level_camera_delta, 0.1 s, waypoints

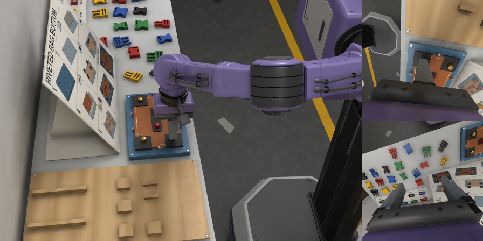R -137 743 1304, 0 100 0, 4 0 -100, 94. L -14 949 898, -1 100 0, -99 -1 -11, 0. Base. Camera 1848, 1 71 70, 100 -1 0

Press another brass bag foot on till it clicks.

R497501499500500500500 L496496499500501498500 B500500500
